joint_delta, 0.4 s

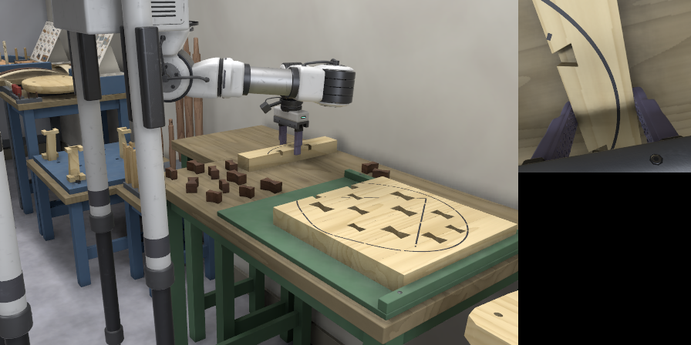R joints 33 85 -95 104 -96 86 -109, 711 161 35, 0 1 -100, 0 100 1, 58. Torso joints 638. Base. Camera -272 -1023 485, 56 76 -33, 81 -59 0

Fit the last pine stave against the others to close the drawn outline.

R506521536510528530501490 T499 B500500500
